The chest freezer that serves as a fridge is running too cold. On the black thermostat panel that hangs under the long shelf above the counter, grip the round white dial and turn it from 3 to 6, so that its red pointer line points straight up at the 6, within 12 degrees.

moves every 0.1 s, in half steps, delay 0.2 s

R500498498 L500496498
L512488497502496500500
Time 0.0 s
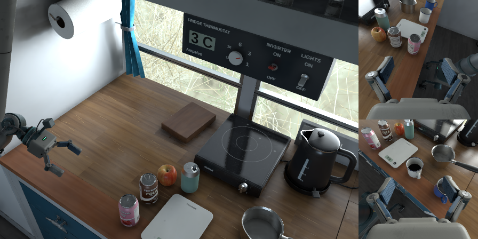C541 R546707338494551586599492512096e533731233 L421707431583547470473487404096e327719396

L530474499508490498500
L550456498512486495500
L566444497514482495500
L576434497518478495500
L580428494518476493500
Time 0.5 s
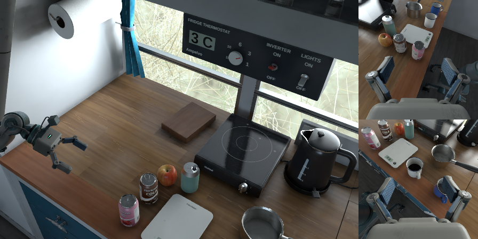C541 R546707338494551586599492512096e533731233 L432699431586547482482494402096e329715401

L582426492518474491500
L582426490518476491500e567484555
L582424488520476493500e589488560
L580424488518476493500
L580424488518476491500
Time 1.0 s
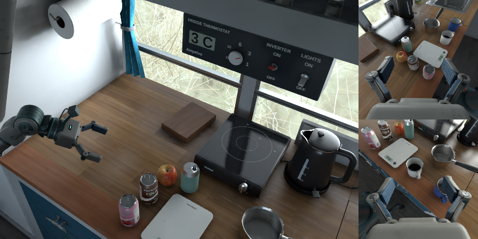C541 R546707338494551586599492512096e534731233 L454681430589544508504511401096e344708416

L582424488520476491500
L582424488520476493500
R498496498 L582424490518474493500
L580424492518474491500
L580424492520476491468
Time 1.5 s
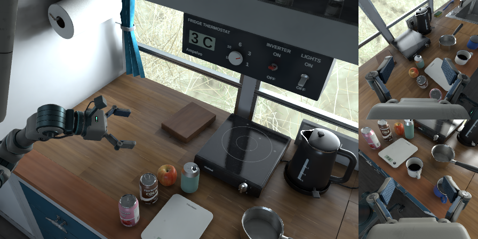C541 R546707338494551586599492512096e533731233 L476662428587536534526526407096e375698428

L580426494520476493500
L580428498520474493500
L582428502520472493500
L582430506520472493500
L583432512522472491500
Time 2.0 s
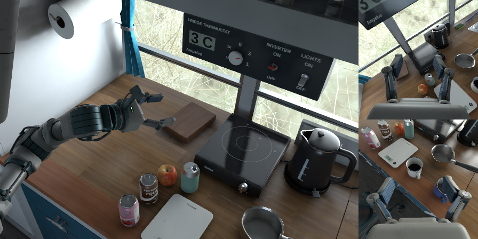C541 R546707338494551586599492512096e533731233 L499643427578523559548539421064e404681427

L583436518522472491500e570420465
Re502498500 L577442523522474493500e550406464
L567448527520476493500e542414460
L555458528518480493500e540434460
L539470524514484495500e531454467
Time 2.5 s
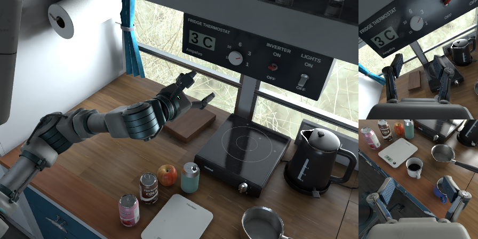C541 R546707338494551586599492512096e534731233 L521628433561507579567549444064e422660418

L521482515508490496500e521472477
L504490506e510488490
hold
hold
hold
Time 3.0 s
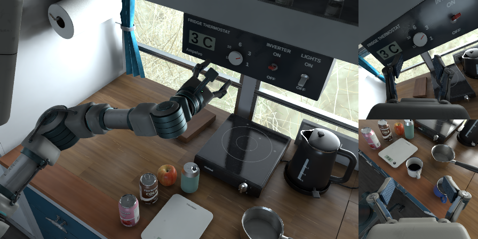C541 R546707338494551586599492512096e534731233 L527624437555500584573550453064e426653413

hold
hold
L494494498
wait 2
L500496502
L517492517e511482485
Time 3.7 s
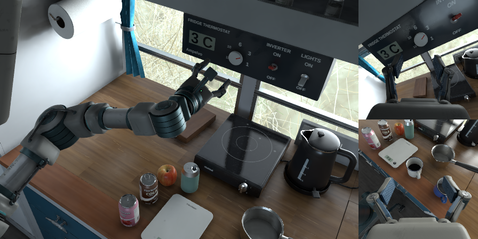C541 R546707338494551586599492512096e534731233 L527624436555500584573550453064e426653413

L534488533e517466473
L544484542e526460463
L546486544e534468458
L536486540e532476462
L522492533e525488473
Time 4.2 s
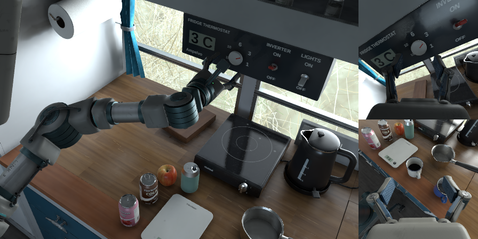C541 R546707338494551586599492512096e534731233 L537621446554500584573550453064e431645406

L509494522
L503498512500502502465
L500498508
hold
hold
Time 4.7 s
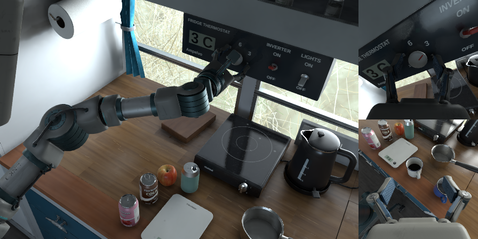C541 R546707338494551586599492512096e534731233 L541621451555500584572551453053e434643402

L498498498498500496500
L498498498491500486500e506496492
L496498498483500473500
L496498498474500461500e508504498
L498498498468500451500e508500494
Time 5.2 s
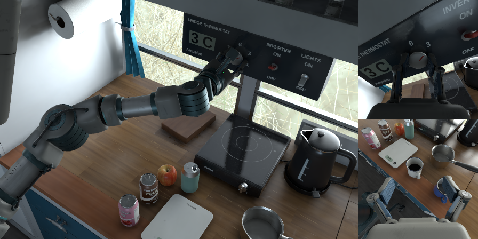C541 R546707338494551586599492512096e534731233 L541621451555500584577539450039e434643402

L498498498463500444500
L498498498461500440500e508504496
L498498498461500440500
L498498498464500446500e508502496
L498498498470500455500e506494492
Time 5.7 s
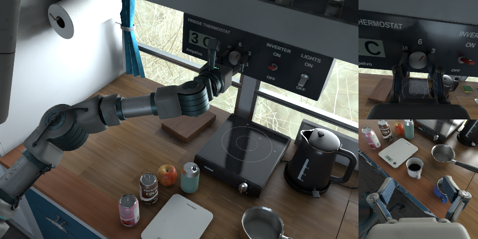C541 R546707338494551586599492512096e534731233 L541621452555500584582479446039e434643402

L498498498478500467500
L498498498487500481500
hold
hold
L498498496500500500540
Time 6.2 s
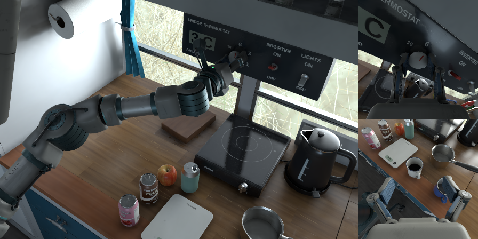C541 R546707338494551586599492512096e534731233 L541621452555500584572450453039e434643402

L496498494500500500540
L489496486502500502540
L479494477502500500540
L466494461500500500500
L458496446
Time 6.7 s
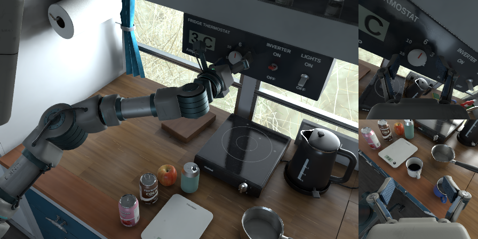C541 R547707338494551586599492512096e534731233 L540621449555500583572450452094e432642403

L449496434
L447496428
L453494434e476480501
L459496444e484480497
L470498461
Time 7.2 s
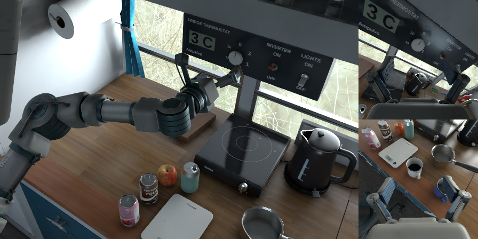C541 R546707338494551586599492512096e534731233 L528621432555500583572450452096e422637407

L481496475
L489498488
hold
hold
hold
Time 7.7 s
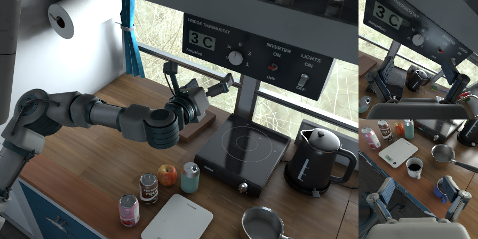C541 R546707338494551586599492512096e534731233 L524621426555500583572450452096e420635407

hold
hold
hold
hold
hold
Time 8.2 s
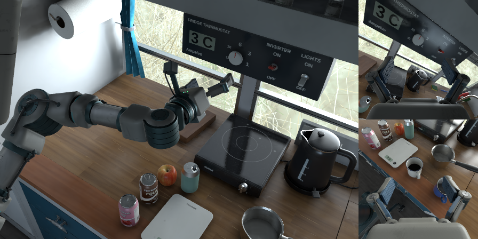C541 R546707338494551586599492512096e534731233 L524621426555500584573450452096e420635407

hold
hold
hold
hold
hold
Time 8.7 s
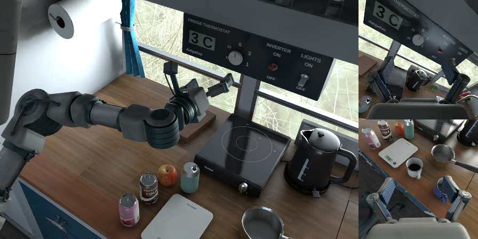C541 R546707338494551586599492512096e534731233 L524621426555500584573450452096e420635407

done
